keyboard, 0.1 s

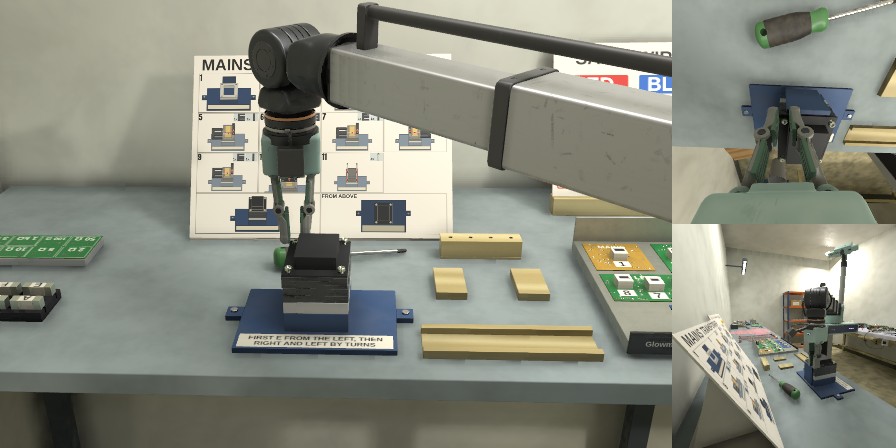R -61 402 872, 0 100 0, 100 0 3, 14. Base. Camera 505, -1 41 91, 100 2 0

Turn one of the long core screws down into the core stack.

> a2 s1 q12 z9
